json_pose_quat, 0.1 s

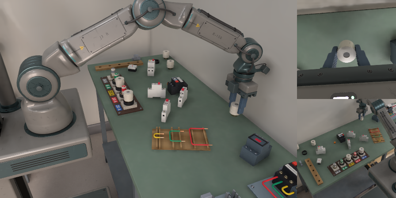R 713 -132 877, 1 1 -100, 2 -100 -1, 39. Base. Camera 136 -729 1378, 30 80 -52, 94 -35 0
{"arm": {"position": [0.713, -0.132, 0.877], "rotation": [0.003, -1.000, -0.010, -0.004], "gripper": 0.039}, "base": [0.000, 0.000, 0.000]}

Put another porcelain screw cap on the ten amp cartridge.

{"arm": {"position": [0.695, -0.116, 0.923], "rotation": [0.004, -0.996, -0.084, -0.003], "gripper": 0.029}}
